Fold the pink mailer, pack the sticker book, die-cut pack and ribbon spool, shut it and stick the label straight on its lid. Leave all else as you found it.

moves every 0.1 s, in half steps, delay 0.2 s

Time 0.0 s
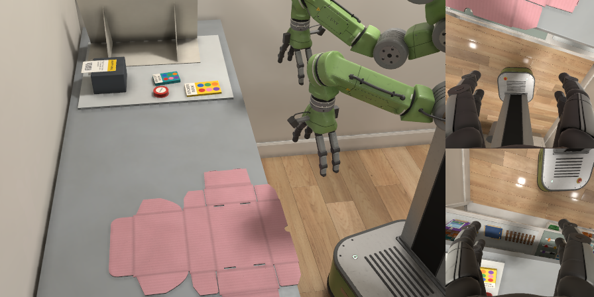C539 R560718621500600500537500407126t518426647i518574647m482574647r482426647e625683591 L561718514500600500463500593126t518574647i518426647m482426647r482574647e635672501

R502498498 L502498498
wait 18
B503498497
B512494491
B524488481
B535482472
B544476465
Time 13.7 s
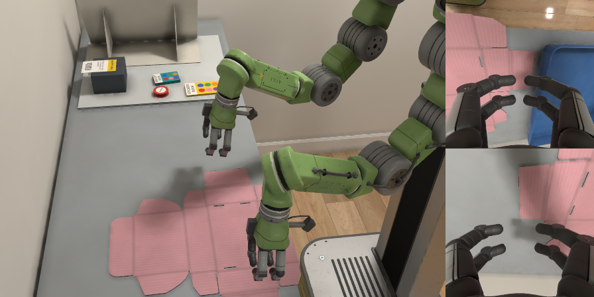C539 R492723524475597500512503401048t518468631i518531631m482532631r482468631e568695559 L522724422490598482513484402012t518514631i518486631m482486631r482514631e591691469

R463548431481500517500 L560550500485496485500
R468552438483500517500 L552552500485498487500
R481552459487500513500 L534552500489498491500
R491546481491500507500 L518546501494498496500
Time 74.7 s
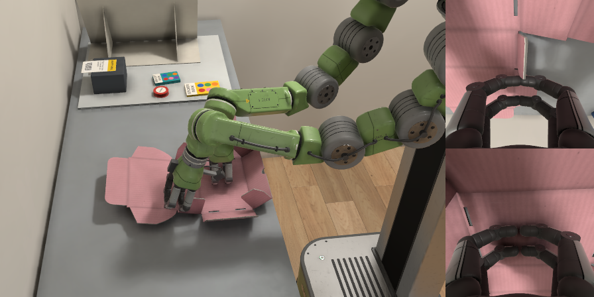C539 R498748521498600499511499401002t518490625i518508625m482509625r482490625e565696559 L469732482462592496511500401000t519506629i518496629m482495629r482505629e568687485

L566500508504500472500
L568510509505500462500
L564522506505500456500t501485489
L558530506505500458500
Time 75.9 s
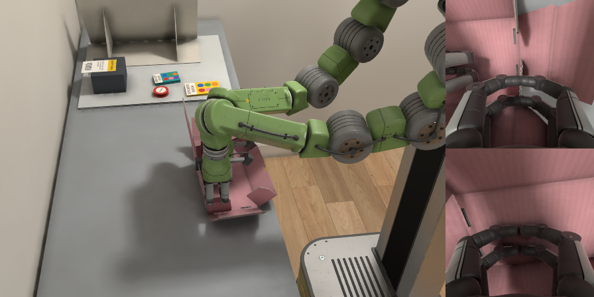C539 R498748521498600499510499401003t518490625i518509625m482509626r482490625e565696559 L495732485499600500511500401000t519505629i518496629m482495629r482505629e571682485

R510474507502500502500t500496505
R510430505499498516500t500500503i500500502m500499502r500500502
R516394505496496528500t500506498i500493497m500492497r500507497
R539392517496496532500t500509496i500488494m500487494r500512494
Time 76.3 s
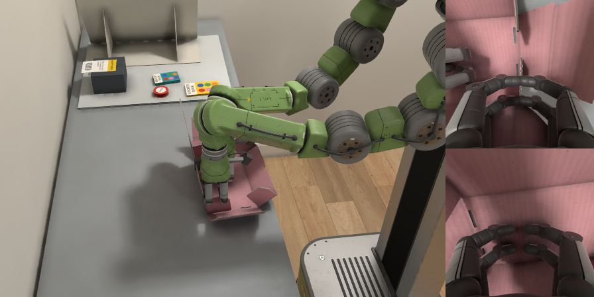C539 R499744522497600500510500401011t518486630i518513629m482513630r482487630e566696559 L495732485499600500511500401000t519505629i518496629m482495629r482505630e571682485

R564412530496496534500t500501502i500499502m500500502r500501502
R593444544496496534500t500499502i500502502m500501502r500499502
R598472561498498532500t500497503i500503504m500503503r500498503
R573492575498498532500t500504501i500497502m500497501r500503501
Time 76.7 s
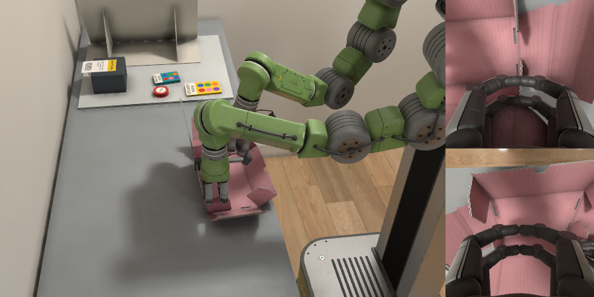C539 R508723526473596495513499401000t518492629i518507628m482507629r482492629e578700564 L495732485499600500511500401000t519505629i518496629m482495629r482505629e571682485

R537506575498498530500
R500524552498498526500t500505500i500495500m500496500r500504500
R478532525499498518500t500504497i500493496m500493496r500507496
R476532506499498510500t500503497i500494496m500495497r500506497
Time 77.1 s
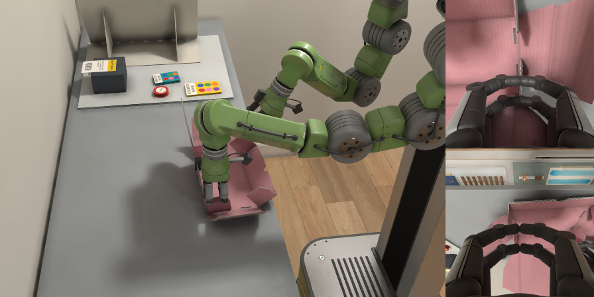C539 R520722540452587492515500401000t518494631i518507631m482507631r482493631e602709579 L495732485499600500511500401000t519505629i518496629m482495629r482505629e571682485

R478524499500500500500t500502498i500496497m500496498r500504498
R470516494503500492500
R456510493503500480500i500497498m500497498r500503498
R448510493506502466500t500503498i500495497m500495497r500505497
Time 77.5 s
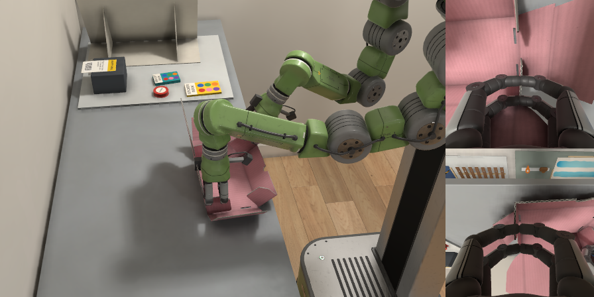C539 R515728542448585492516500401000t518494631i518506631m482506630r482494631e607711582 L495732485499600500511500401000t519505629i518496629m482495629r482505629e571682485

R440516492507506456500t500508495i500486490m500486490r500514490
R437522490505508454500t500513492i500478484m500478483r500522483
R438526492505510458500t500513491i500477482m500477481r500523481
R448528495504512464500t500510493i500481487m500481485r500519485
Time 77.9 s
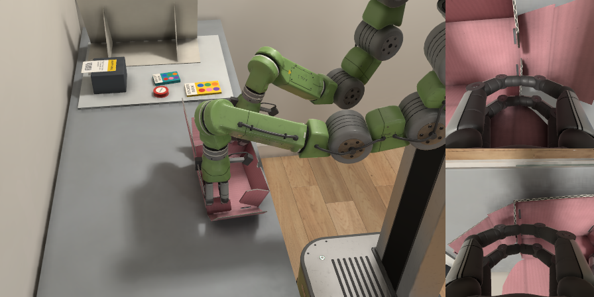C539 R505729540470595496513500401000t518495628i518506629m482506630r482494630e588706573 L495732485499600500511500401000t519505629i518496629m482495629r482505629e571682485

R460526495502508470500t500506496i500487492m500487491r500513491
R478520495501500478500t500502499i500493496m500493495r500507495
R492516493501494484500t500498501i500500501m500500499r500500499
R500518494501488490500t500503498i500493496m500494496r500507496
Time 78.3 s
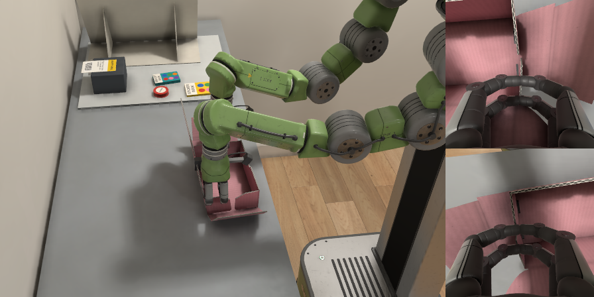C539 R495733539494600500507500400000t518495628i518506628m482505629r482494629e568697567 L495732485499600500511500401000t519505629i518496629m482495629r482505629e571682485

R500518494500484496500t500510494i500484489m500485491r500516490 L504516502
Rt500514491i500478482m500479486r500522485 L504504502
Ri500478483 L504486502
Rt500514491i500478484r500523486 L502464500
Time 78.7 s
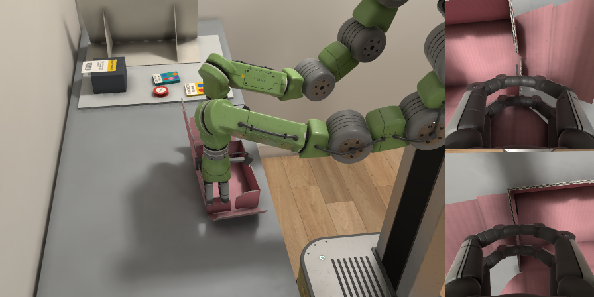C539 R495733538499600500515500401000t518495627i518506628m482505627r482494627e564694565 L495732485499600500511500401000t519505629i518496629m482495629r482505630e571682485

L500456500
Ri500477484m500478487 L502474502
Rt500514491m500478486 L502492502
Rr500523485
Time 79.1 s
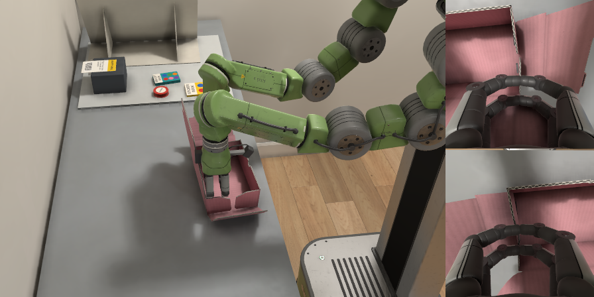C539 R495733537498600500515500401000t519496628i518506628m482505627r482494627e564694565 L496725485500600500511500401000t519505629i518496629m482495630r482505630e571679485

Rt500515490m500477485 Lt499486490i500521484m500522483r500477482
Ri500476483 Lt499490493i500516489m500517488r500483488
Rt500515490 Lt500495496i500510493m500511492r500489492
L500502502t500499498i500503497m500505496r500495496
L502500502t500502500i500499500m500500499r500499499
Ri500476482 Li500499500r500499499
Lt500501500i500499500r500499499
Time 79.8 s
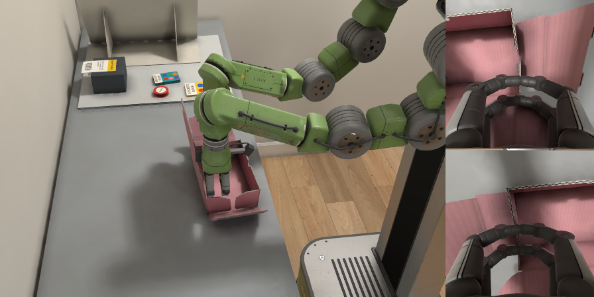C539 R495733537498600500515500401000t519496629i518506629m482505627r482494628e564694565 L496725485500600500511500401000t518507629i518496629m482495629r482505630e571679485

Lm500501499
Lt500495496i500507495m500508494r500492494
L508510501500496500500t500489492i500516488m500516487r500484487
L520520501500492500500t500486490i500520484m500521483r500480483
L522530501500490500500t500491494i500513490m500514490r500486489
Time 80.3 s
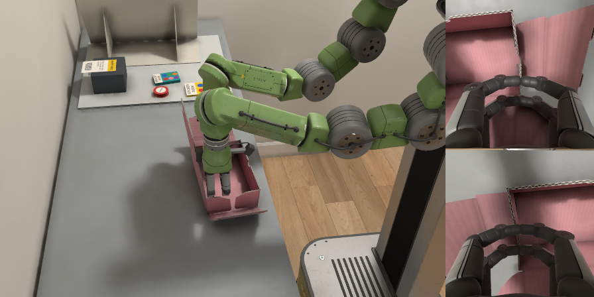C539 R495733537498600500515500401000t519496629i518506629m482505627r482494628e564694565 L496725485500600500511500401000t518507628i518495628m482494629r482506629e571679485

L514534501500490500500t500496497i500508495m500509495r500491494e520516499
L508534501500490500500t501500500i500502499m500502499r500497499
L502530500500490500500t501503501i500497501m500498501r500502501
R506500502 L500522502t500503501
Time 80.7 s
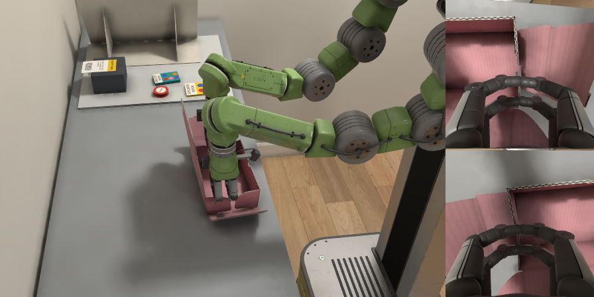C539 R495733537498600500515500401000t519496629i518506629m482505628r482494628e564694565 L500731485500600500518500402000t518507628i518496628m482495628r482505628e575683485

R510476503500500500500r500524484 Li500498501m500498502
R526452506497498512500m500477483 Lt500495497i500507496m500505498r500495498
R549438511494496526500r500524482 Lt500488493i500516489m500513493r500487492
R565452512494496528500m500477482 Lt500485489i500521483m500518487r500482487
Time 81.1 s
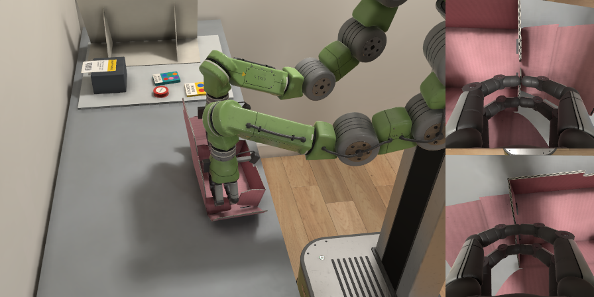C539 R496730538497600500515500401000t519496629i518506630m482505629r482495630e564693565 L499733486499600500521500402000t518510629i518493629m482493626r482506626e576684485

R546476507497498516500 Lt500490494i500515490m500513493r500486493
Re526492508 Lt500495497i500509494m500508497r500492497
Re508484505 Lt500499500i500503499m500503502r500497501
R498502500t500513491i500479484m500479484r500521484 Lt500503502i500497502m500497504r500503504
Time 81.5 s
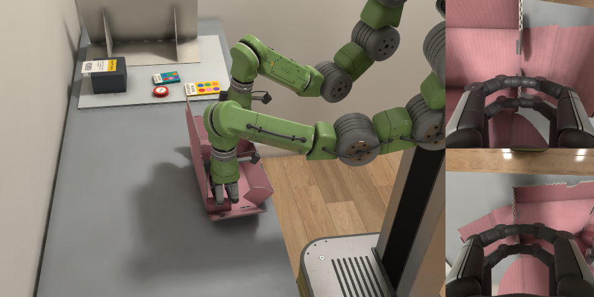C539 R505722540482598496518499402000t519496629i518506630m482505630r482495630e577698569 L500733486499600500521500402000t518506627i518496627m482494625r482506625e576684485

Rt500509494i500484489m500485489r500516489 Lt500503502
Rt500504496i500490493m500491493r500510493
Rt500500499i500497498m500497498r500503498 L502500500500500500500i500501500m500497504
Rt500498500i500500499m500500499r500500499 L500498500t500499500
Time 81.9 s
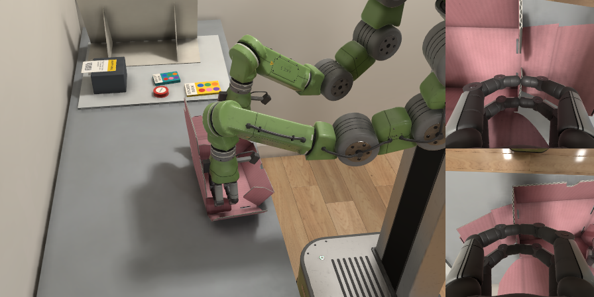C539 R505722540483598497518500402000t519496629i518506630m482505630r482495630e578696570 L500733486499600500521500402000t518509629i518493629m482493625r482506626e576684485

Rt500498500m500500499r500500499 Lt500498500i500502500
Ri500500499m500500499 Lt500497500i500502500
Rr500501499
R508498503500500502500t500504498i500494496m500494496r500506496 L506506500t500495497i500507496m500504498r500497499
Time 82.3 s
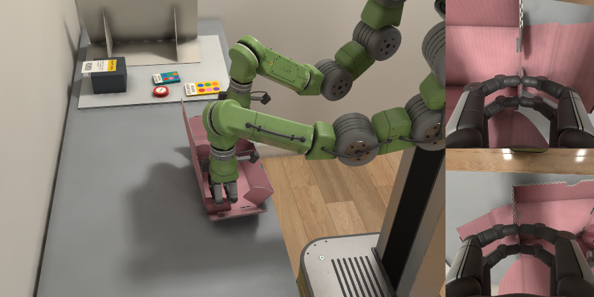C539 R505722540483598497518500402000t519493629i518507630m482507629r482493630e578696570 L499732486498600500521500402000t518508630i518494629m482492627r482507627e576684485

R532496508497498510500t500510493i500485489m500485489r500515489 L508512501500500496500t500499499i500502499m500499501r500501502
R557492514497498520500t500515489i500479482m500478482r500521482 L510518501
R569494519496496528500t500510493i500484488m500484489r500516488 L510518501500500496500m500499503
R561498520494496532500t500505496i500490493m500490493r500510493
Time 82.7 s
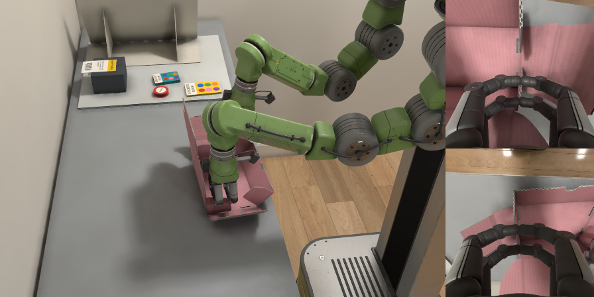C539 R509722541478598495519499402000t519494628i518505628m482505628r482494628e581698571 L499733486499600500521500402000t518507630i518495629m482493626r482506626e576684485

R523514512494496530500t500501499i500496498m500496498r500504497
R484528501494498526500t500497501i500503501m500502501r500498501 Lr500501503
R470532494497498516500t500497501
R474526492m500502501
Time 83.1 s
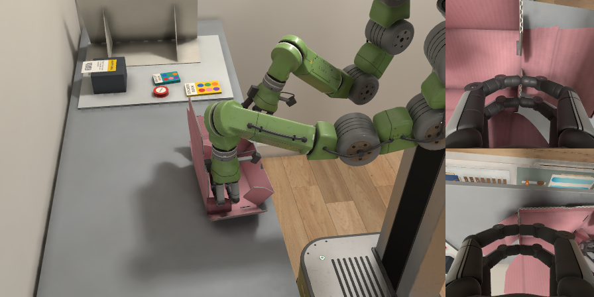C539 R517723544458590491521500402000t519493628i518505628m482505628r482494628e600707579 L500733486499600500522500402000t518508630i518495629m482493626r482507626e576684485

R470520492503500492500t500503499i500496498m500497498r500504498 Lm500500503
R464516492503500482500t500498502i500503502m500505502r500495502 Lr500500503
R460510491503502478500t500501502i500500502m500502502r500498502
R462510493506506476500i500500502 L504516498
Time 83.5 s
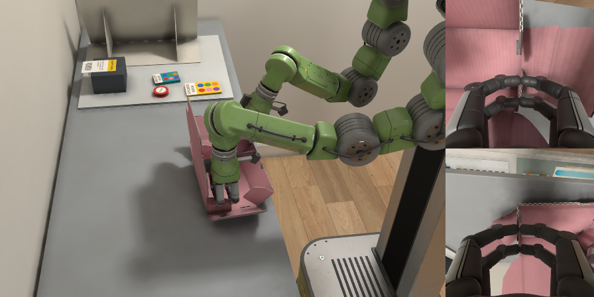C539 R511728542457590490522500402000t519492629i518506628m482507628r482493629e600709579 L500733486499600500522500402000t518508630i518495629m482493626r482507626e576685485

R455516491508508470500i500498501
R445522488507510462500t500499503m500498500r500502500
R447526490505510462500t500499503i500501500m500497500r500503500
R456528493504510468500t500500503r500503500
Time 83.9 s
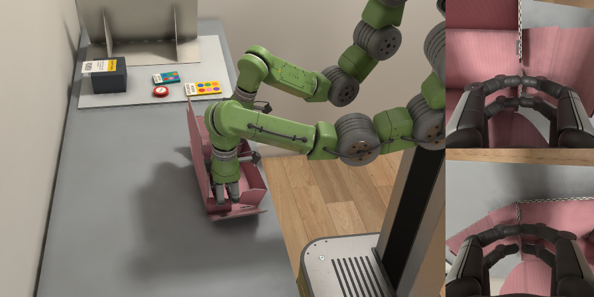C539 R502730541475597496518500402000t519495627i518508631m482509631r482491631e584704572 L500733486498600500521500402000t518508630i518495629m482493626r482507626e576685485

R474522494504502476500t500499501i500493496m500496497r500505497
R488518493503496482500t500499501i500491495m500495496r500505496
R498516494503488490500t500501500i500490495m500494496r500505497 Lm500500503r500500503
R503514492502484496500i500491495m500493496r500505499 L504514500r500500503
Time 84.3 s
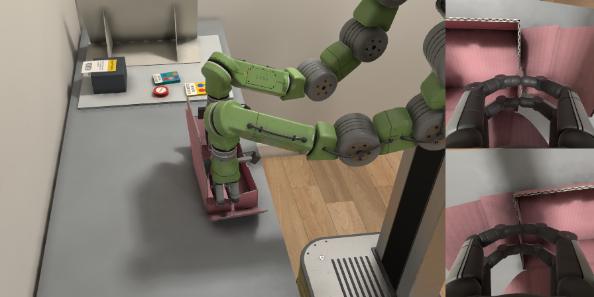C539 R495734539497600499514500401000t519495628i518508631m482507630r482495628e566695567 L500733486498600500522500402000t518508630i518495629m482493626r482506626e577685485

R502514494500488498500t500503500i500490495m500492496r500506499 L504502500
Rt500504499i500489494m500491495r500507498 L504488498
L502468498m500501502
Rt500505498i500488492m500489494r500508497 L498452500t500498499r500499500
